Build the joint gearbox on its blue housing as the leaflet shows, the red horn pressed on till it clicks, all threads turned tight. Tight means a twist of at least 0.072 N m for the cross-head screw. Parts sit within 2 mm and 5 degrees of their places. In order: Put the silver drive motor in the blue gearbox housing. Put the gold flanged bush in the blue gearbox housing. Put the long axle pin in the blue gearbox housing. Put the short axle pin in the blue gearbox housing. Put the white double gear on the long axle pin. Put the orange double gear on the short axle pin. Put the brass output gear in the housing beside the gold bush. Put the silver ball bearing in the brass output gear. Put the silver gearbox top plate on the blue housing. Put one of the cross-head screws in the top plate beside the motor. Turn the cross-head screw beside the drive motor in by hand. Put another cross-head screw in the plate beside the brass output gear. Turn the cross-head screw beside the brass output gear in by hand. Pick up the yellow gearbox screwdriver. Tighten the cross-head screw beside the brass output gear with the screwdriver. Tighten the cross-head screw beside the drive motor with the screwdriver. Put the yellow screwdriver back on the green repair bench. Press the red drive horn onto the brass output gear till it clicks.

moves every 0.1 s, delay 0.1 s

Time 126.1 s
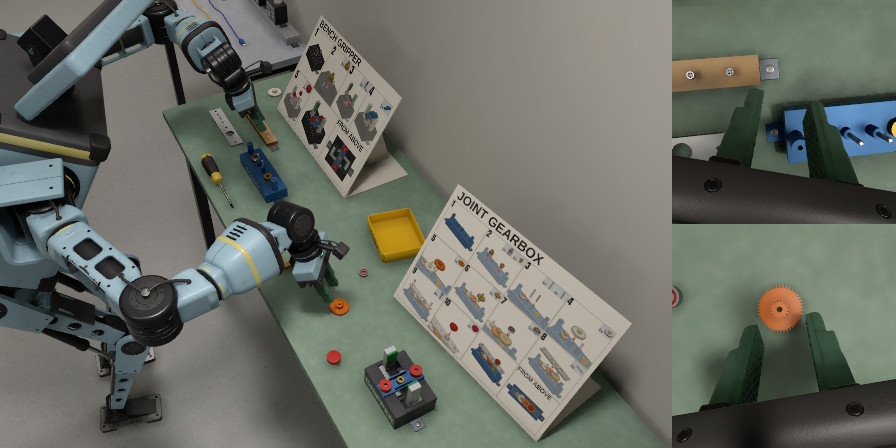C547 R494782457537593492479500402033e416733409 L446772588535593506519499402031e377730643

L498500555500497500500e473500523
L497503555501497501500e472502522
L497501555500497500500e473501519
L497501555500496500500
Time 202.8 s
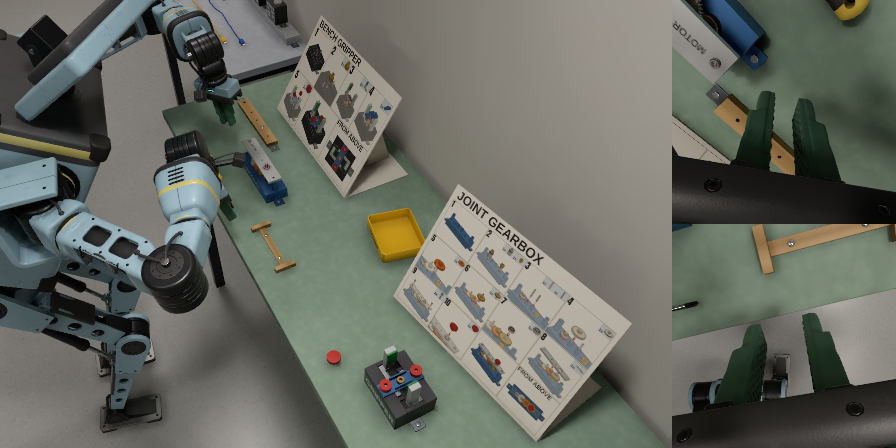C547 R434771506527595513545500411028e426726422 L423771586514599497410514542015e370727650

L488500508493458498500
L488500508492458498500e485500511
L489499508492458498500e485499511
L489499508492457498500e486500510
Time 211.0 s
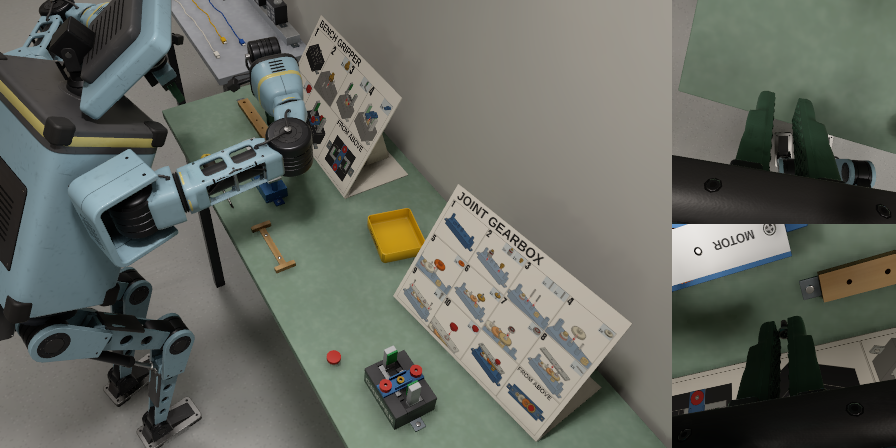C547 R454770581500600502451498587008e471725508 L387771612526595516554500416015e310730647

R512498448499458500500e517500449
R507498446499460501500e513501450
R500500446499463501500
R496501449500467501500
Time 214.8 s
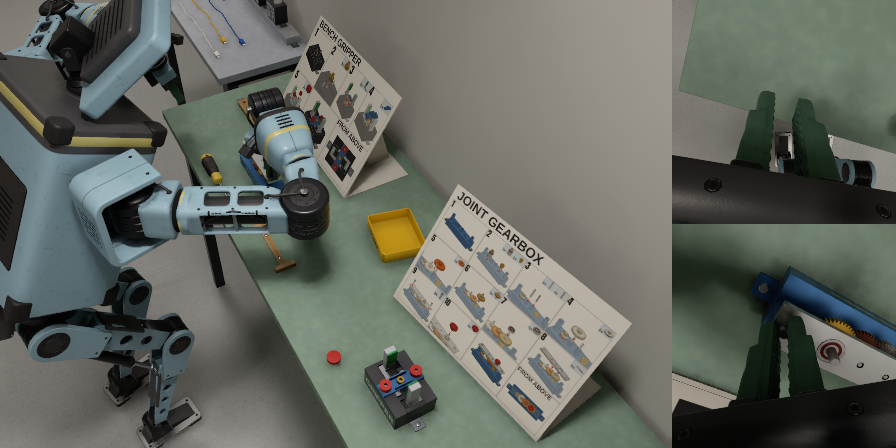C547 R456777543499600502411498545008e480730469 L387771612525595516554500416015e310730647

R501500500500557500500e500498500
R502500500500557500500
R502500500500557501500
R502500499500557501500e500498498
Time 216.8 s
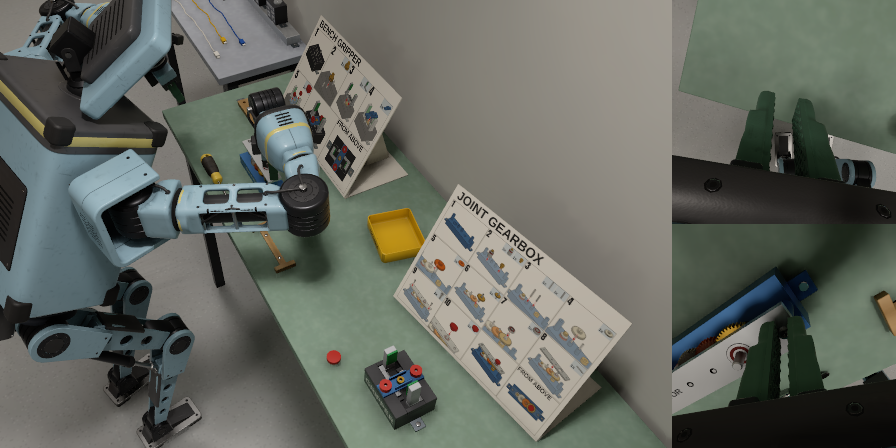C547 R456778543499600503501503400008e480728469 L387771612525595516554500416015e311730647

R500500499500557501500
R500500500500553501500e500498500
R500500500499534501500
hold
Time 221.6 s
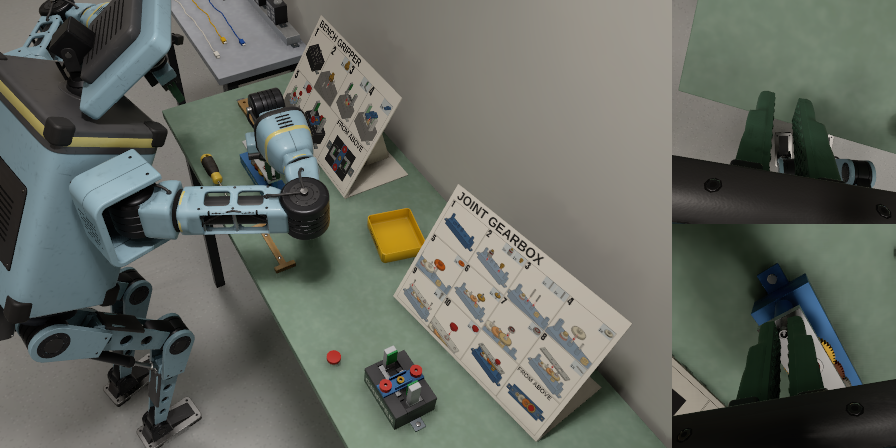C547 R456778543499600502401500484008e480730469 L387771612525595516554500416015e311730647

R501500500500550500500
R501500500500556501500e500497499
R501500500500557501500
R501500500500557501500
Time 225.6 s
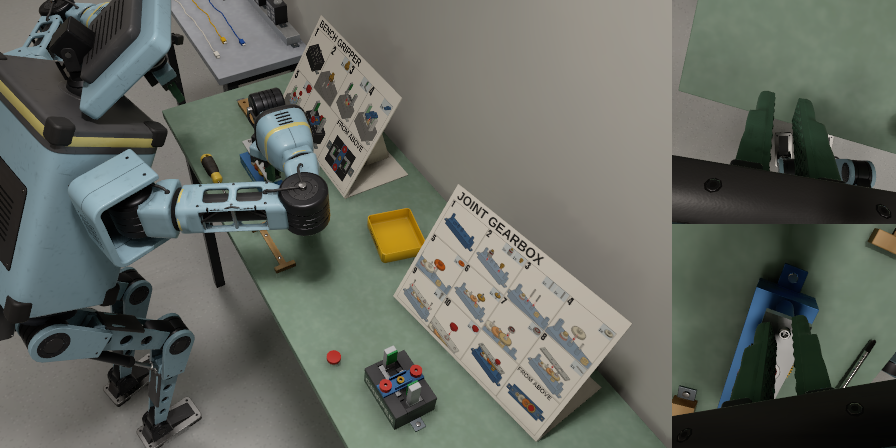C547 R456778543499600502462502408014e480727469 L387771612525595516554500416015e311730647

R500500500500444499500
R500500500500444500500e500499500
R500500500500444500500
R500500500501444499500
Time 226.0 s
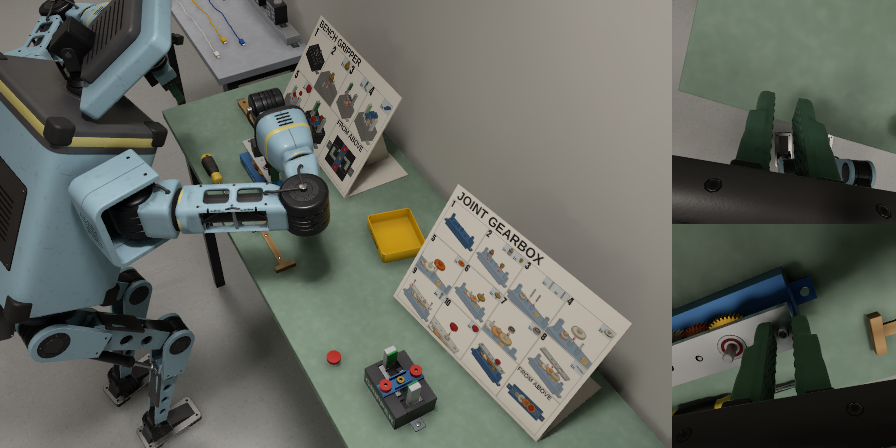C547 R456778543499600502543502410014e480728469 L387771612525595516554500416015e311730647

R500500500501444499500
R500500500500444499500e500500500
R500500500500444499500
R500500500500444500500
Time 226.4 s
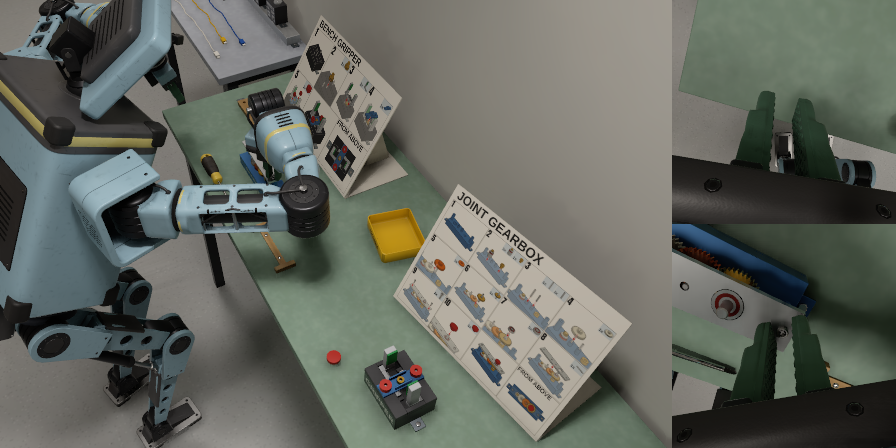C547 R456778543500600503596501471014e480729469 L387771612525595516554500416015e310730647

R500500500500444500500
R500500500500444499500e500499501
R500500500500444499500
R500500500500444499500
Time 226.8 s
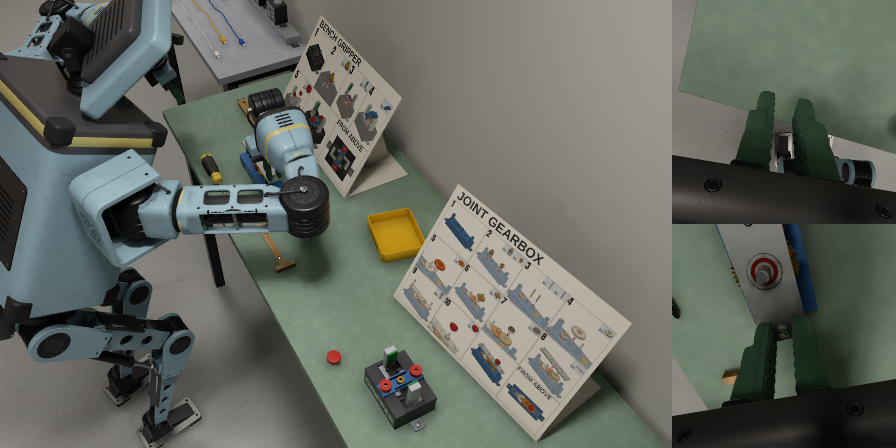C547 R456778543499600502586499551014e480729469 L387771612525595516554500416015e311730647

R500500500500444500500
R500500500500444500500e500499500
R500500500500445499500
R500500500500444499500
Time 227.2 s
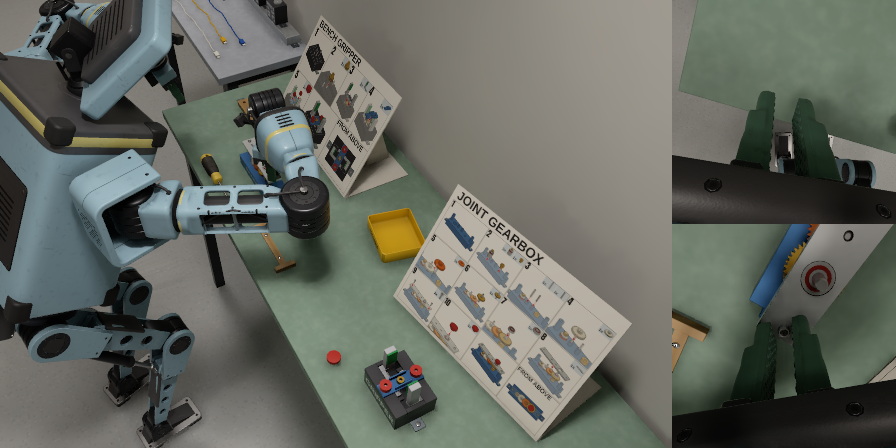C547 R456778543499600502521498598014e480730469 L387771612525595516554500416015e311730647

R500500500500443500500
R500500500500444500500e500500500
R500500500500445499500
R500500500500444499500
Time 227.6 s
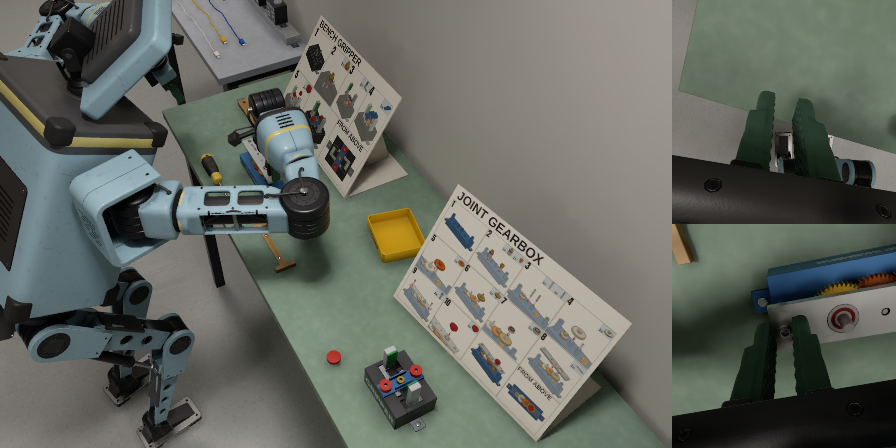C547 R456778543499600502441498581014e480730469 L387771612525595516554500416015e311730647

R499501500500444500500e500500500
R500500500500444500500
R500499500500444499500
R500500500500457499500
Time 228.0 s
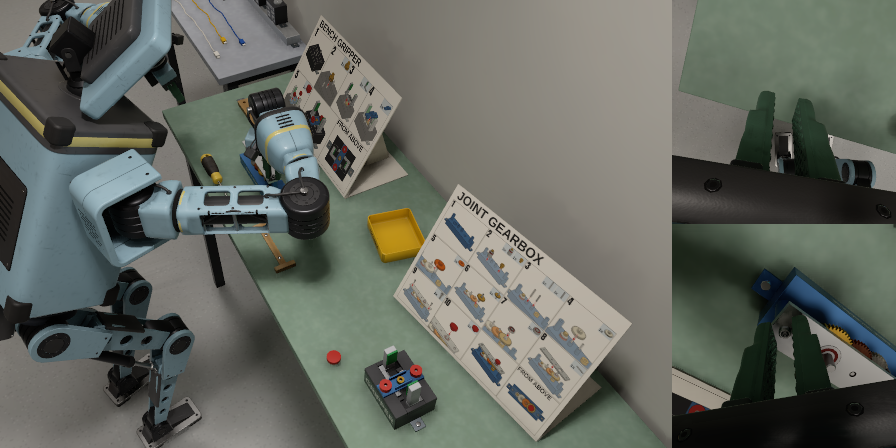C547 R456778543499600502401499511014e480730469 L387771612525595516554500416015e311730647

R500500500500479500500
R500500500500494500500
hold
hold
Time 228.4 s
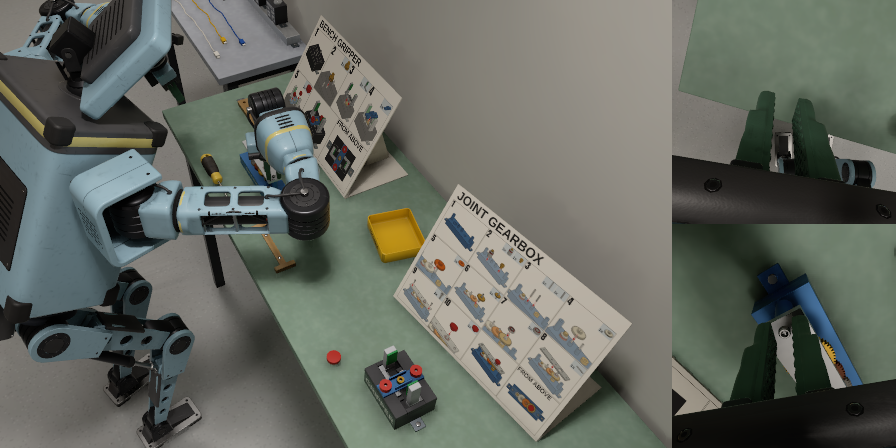C547 R456778543499600502402500482014e480731469 L387771612525595516554500416015e311730647

R500500500500501500486
hold
R500500500500500500500
hold
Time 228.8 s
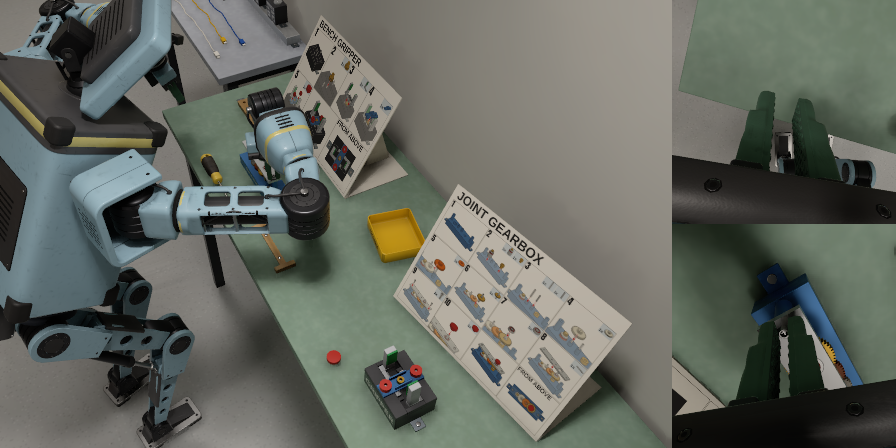C547 R456778543499600502402500482008e480731469 L387771612525595516554500416015e311730647

R500500500500512500500
R500500500500534500500e500497500
R500500500500550501500
R500500500500556501500
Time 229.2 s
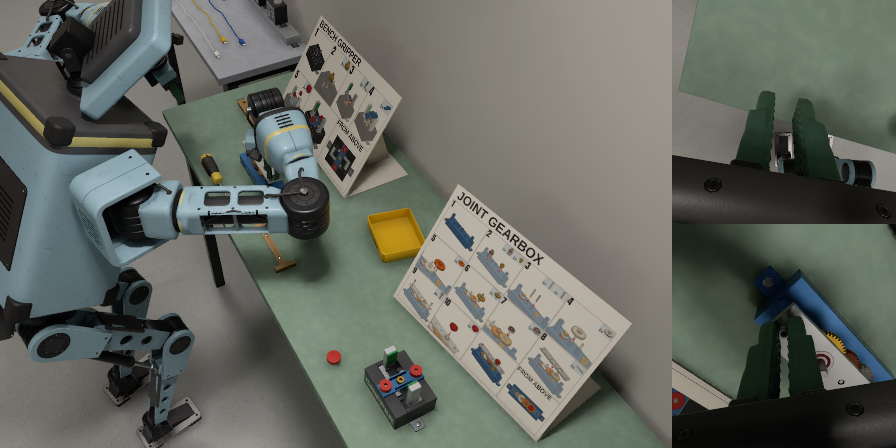C547 R456778543500600502401499515008e480731469 L387771612525595516554500416015e311730647

R501500500500556501500e500498499
R501500500500556501500
R501500500500556500500
R501500500500556500500e500498500
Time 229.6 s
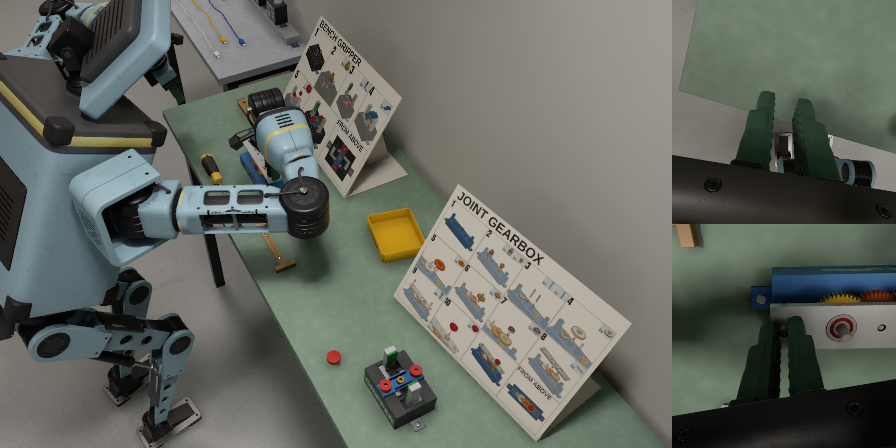C547 R456778543499600502444498583008e480730469 L387771612525595516554500416015e310730647

R501500500500556500500
R501500500500556501500
R501500500500556501500e500498499
R501500500500556500500
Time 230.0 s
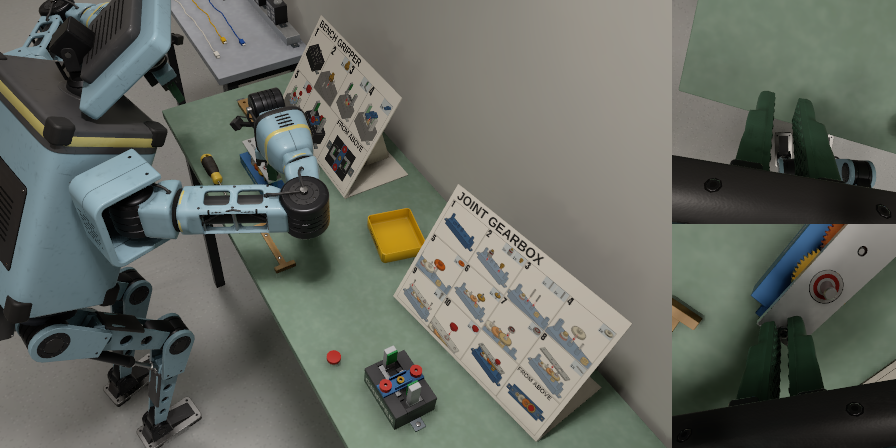C547 R456778543499600502524498597008e480730469 L387771612525595516554500416015e310730647

R501500499500556500500
R501500499500556500500
R501500499499556500500e500497501
R501500499499556501500
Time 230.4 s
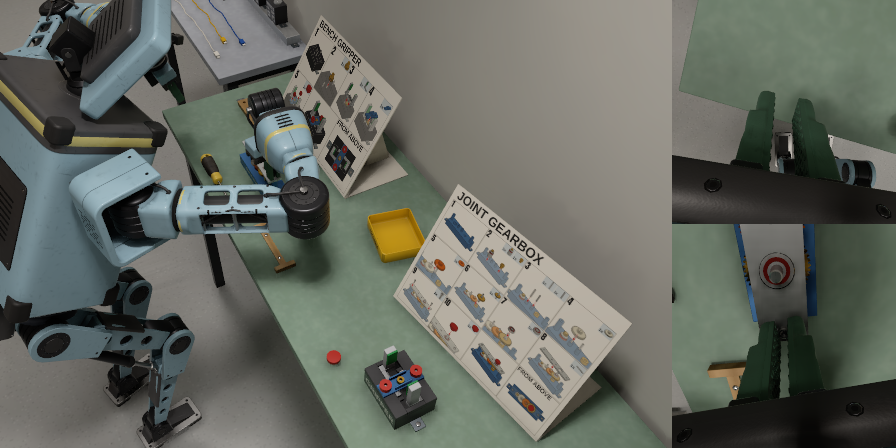C547 R456778543499600503588499548008e480730469 L387771612525595516554500416015e310730647

R501500499500556501500
R501500499500556500500e500498499
R500500499499556500500
R500500499499556501500
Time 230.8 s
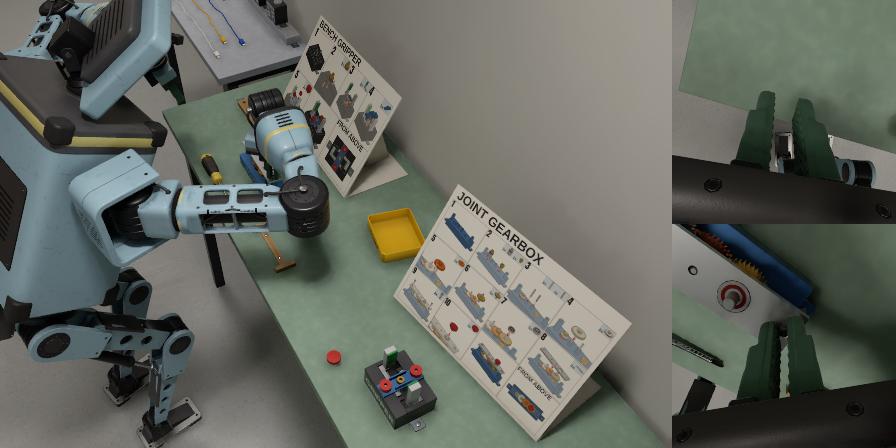C547 R456778543499600503594502467008e480729469 L387771612525595516554500416015e310730647

R500500499499556501500e500497500
R500500499500556501500
R500500499500555500500
R500500499499555501500
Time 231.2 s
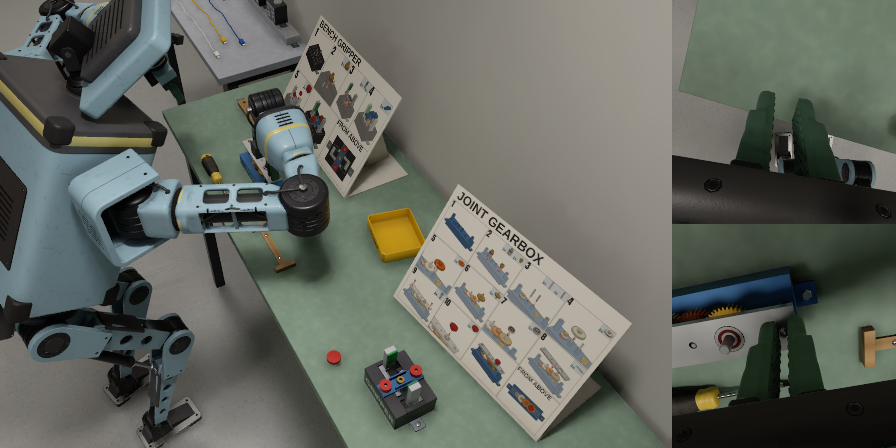C547 R456778543499600503540503408008e480728469 L387771612525595516554500416015e310730647

R500500499499556501500e500497501
R500500500500556501500
R500500500500556500500
R500500500500556501500e500498499
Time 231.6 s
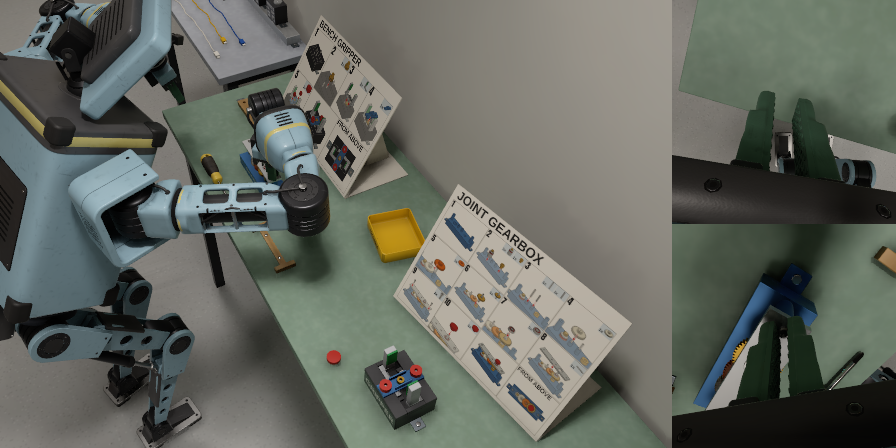C547 R456778543499600503459502409008e480728469 L387771612525595516554500416015e311730647

R500500500500544501500
R500500500499522500500
hold
R500500500500500500500
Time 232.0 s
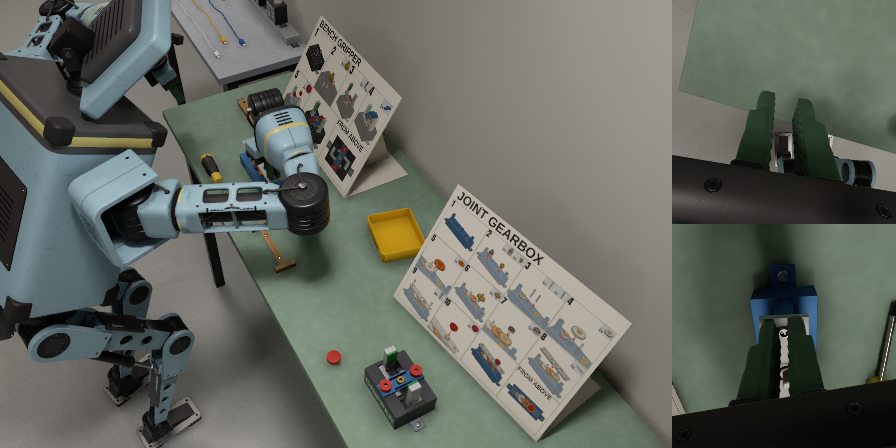C547 R456778543500600502420501440008e480727469 L387771612525595516554500416015e311730647

hold
hold
R500500500500500500510
R500500500500500500506
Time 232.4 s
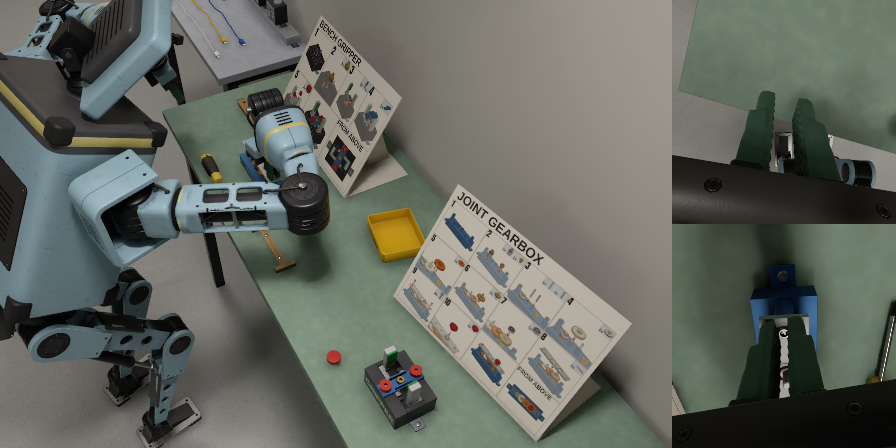C547 R456778543500600502420501440008e480727469 L387771612525595516554500416015e311730647

hold
hold
R500500500500488500500
R500500500500466500500
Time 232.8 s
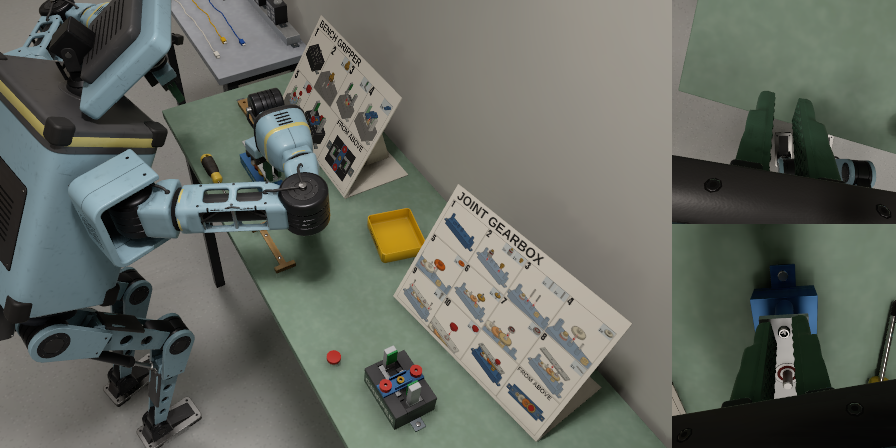C547 R456778543499600502421501438014e480727469 L387771612525595516554500416015e311730647

R500500500500450500500e500500500
R500500500500445499500
R500500500500444499500
R500500500500443500500
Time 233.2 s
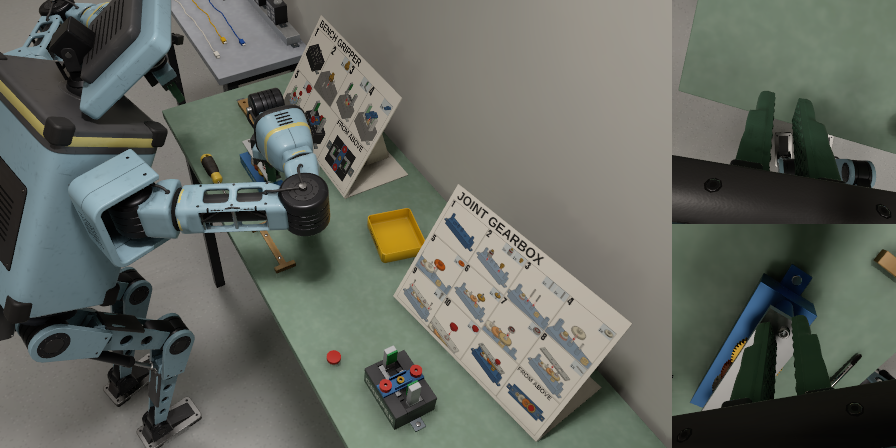C547 R456778543500600502482502402014e480728469 L387771612525595516554500416015e311730647

R500500500500444500500e500499500
R500501500501444499500
R500500500501444499500
R500500500500444499500
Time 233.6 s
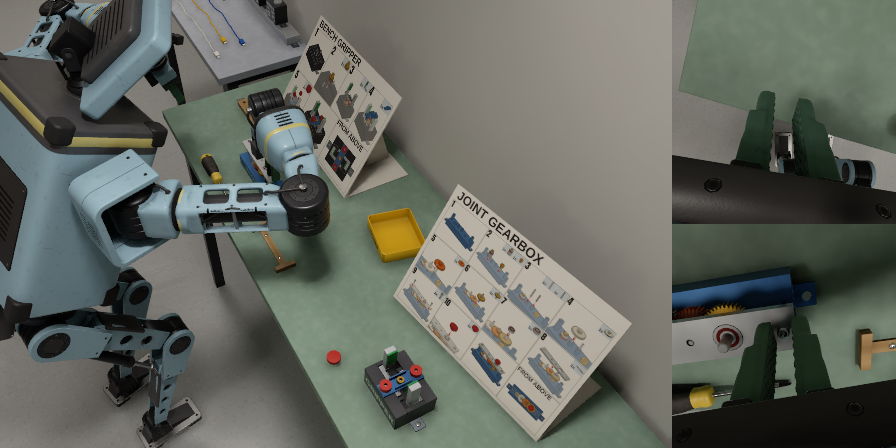C547 R456778543499600503561503421014e480728469 L387771612525595516554500416015e311730647

R500500500500444499500e500499500
R500500500500445500500
R500500500500444500500
R500500500500444499500
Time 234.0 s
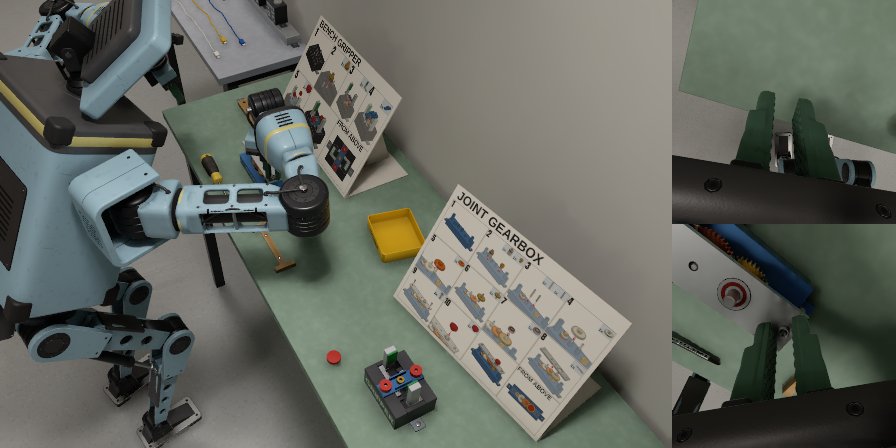C547 R456778543499600502600501491014e480729469 L387771612525595516554500416015e311730647

R500500500500444499500e500500501
R500500500500444500500
R500500500500444500500
R500500500500444499500e500500500
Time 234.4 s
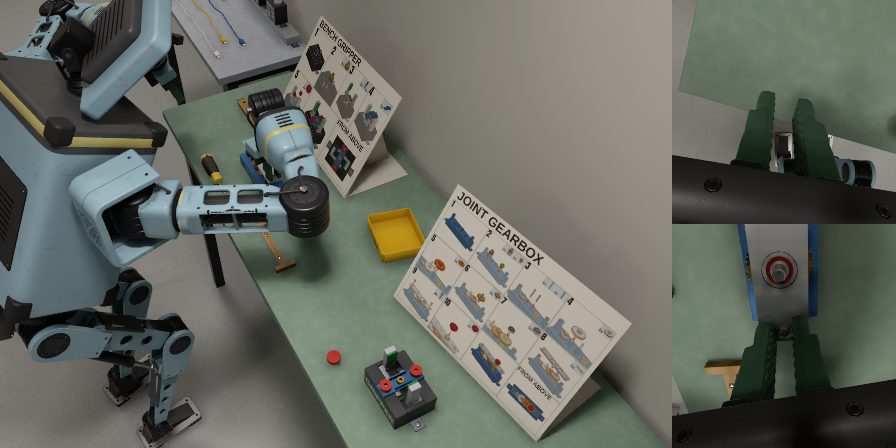C547 R456778543499600502573499568014e480729469 L387771612525595516554500416015e311730647

R500500500500445499500
R500500500500444500500
R500500500500444500500
R500500500500444499500e500500501
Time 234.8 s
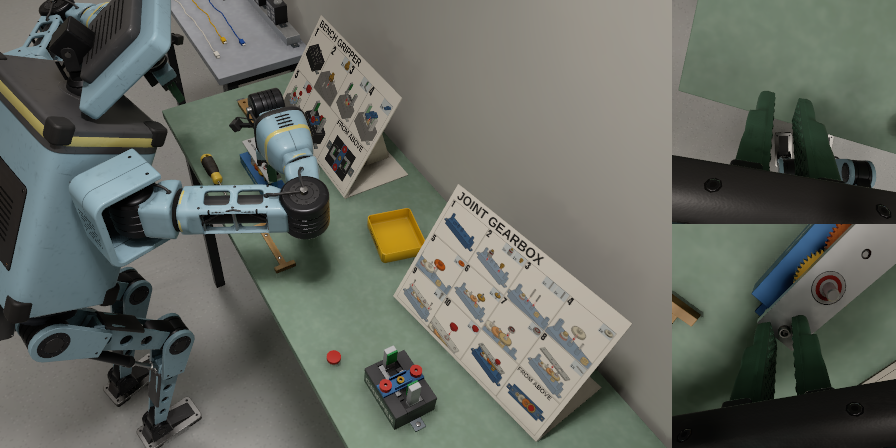C547 R456778543499600502499498600014e480730469 L387771612525595516554500416015e310730647

R500500500500444499500
R500500500500444500500
R500500500500444500500e500499499
R500500500500444499500
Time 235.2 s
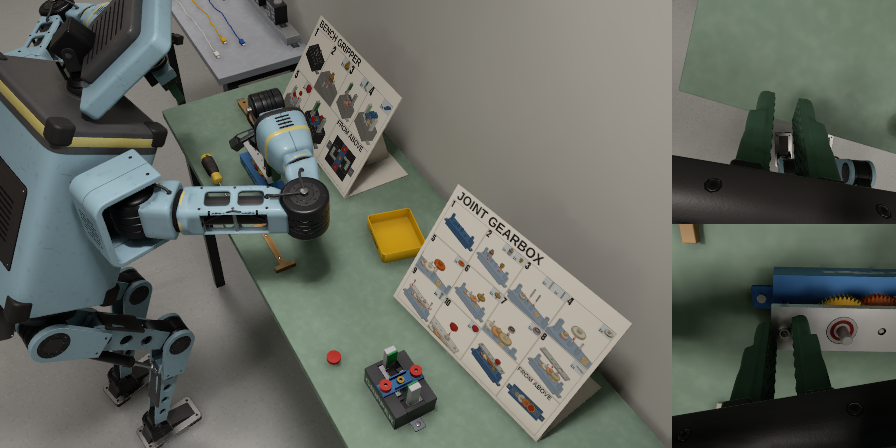C547 R456778543499600502426498567014e480731469 L387771612525595516554500416015e311730647

R500500500500444499500
R500500500500445500500
R500499501500457500500
R500500500500478500500e500497500
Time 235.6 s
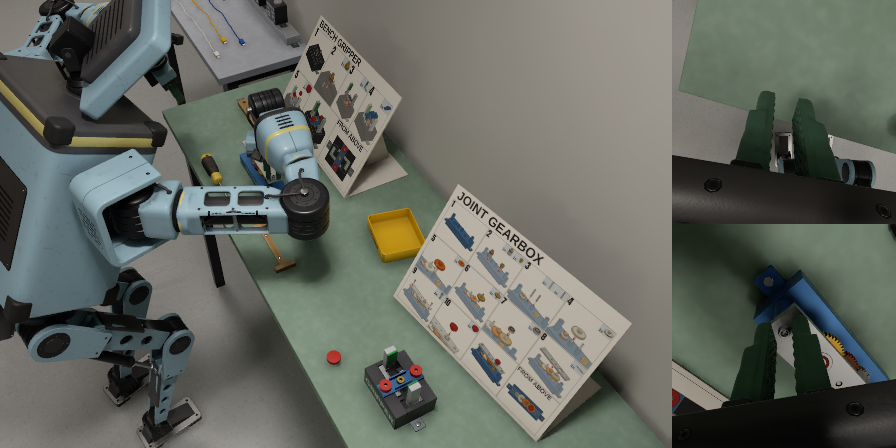C547 R456778543499600502400499493014e480731469 L387771612525595516554500416015e310730647

hold
hold
hold
R500500500500501500486
hold
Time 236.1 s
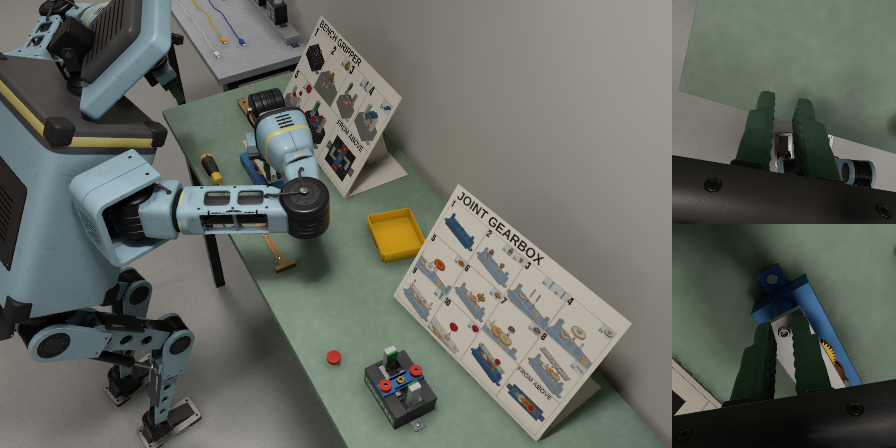C547 R456778543499600502402499482014e480730469 L387771612525595516554500416015e311730647

hold
hold
R500500500500512500500
R500500500500534500500
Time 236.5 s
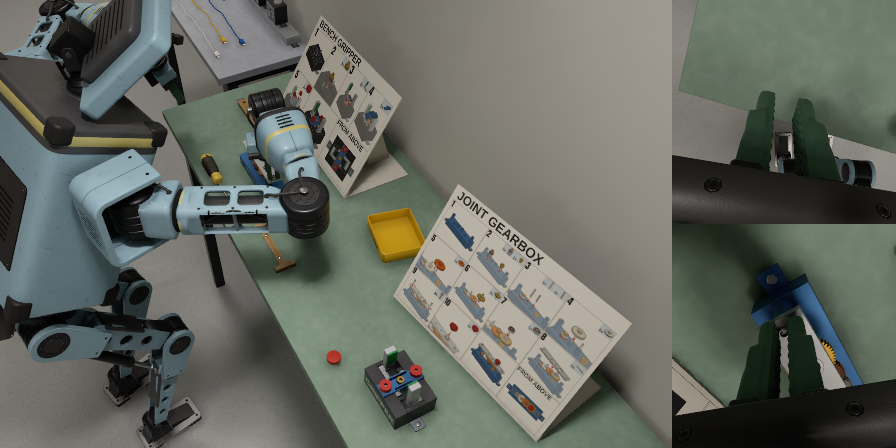C547 R456778543499600502402499482008e480730469 L387771612525595516554500416015e311730647

R500500500500550500500
R500500500500555500500e500498500
R500500500500556501500
R500500500500556501500
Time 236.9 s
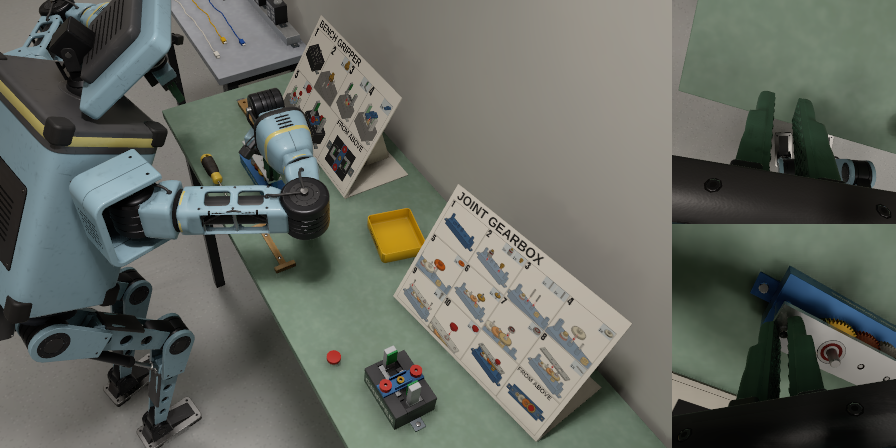C547 R456778543500600502410499544008e480730469 L387771612525595516554500416015e310730647

R500500500500556501500e500499500
R501500500500556501500
R501500500500556501500
R501500500500556500500e500497499
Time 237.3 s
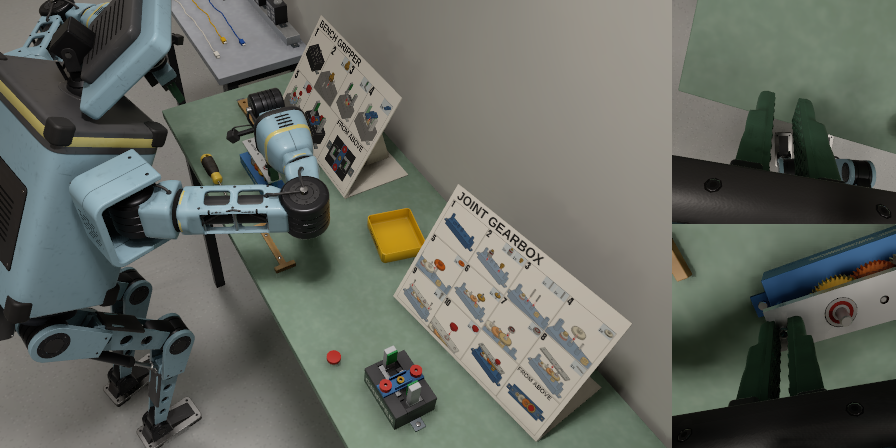C547 R456778543499600502473498596008e480730469 L387771612525595516554500416015e311730647

R501500500500556500500
R501500500500556500500
R501500500500556500500
R501500500500556501500e500496499
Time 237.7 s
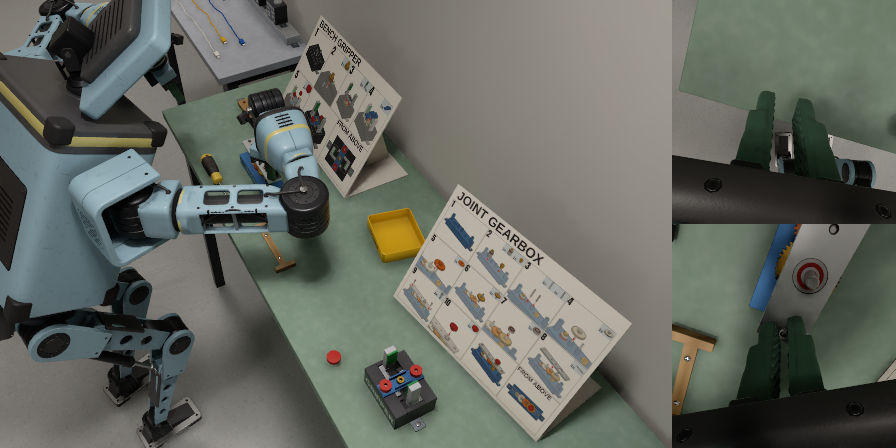C547 R456778543499600502553498585008e480730469 L387771612525595516554500416015e310730647

R501500500500556501500
R500500500500556500500
R500500500499556500500
R500500500499556501500
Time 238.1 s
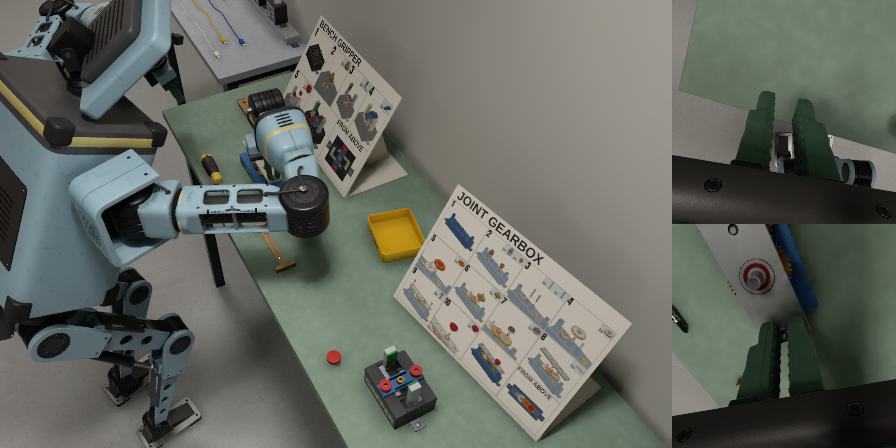C547 R456778543499600503598500518008e480729469 L387771612525595516554500416015e311730647

R500500500500556501500e500497499
R500500500500556500500
R500500500500555500500
R500500500500556501500
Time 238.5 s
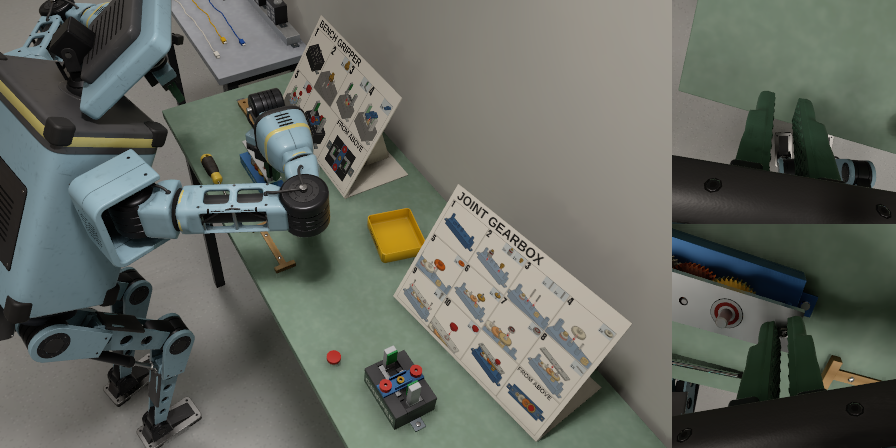C547 R456778543499600502580502440008e480728469 L387771612525595516554500416015e311730647

R500500500500556501500e500497499
R500500500500556501500
R500500500500556501500
R500500500500556501500e500498499
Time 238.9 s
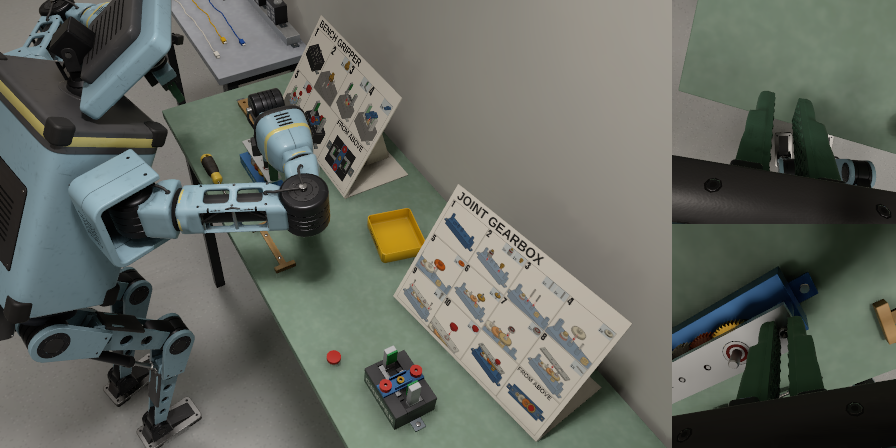C547 R456778543499600502509503400008e480728469 L387771612525595516554500416015e311730647

R500500500500556501500
R500500500500556501500
R500500500499543500500
R500500500499521500500
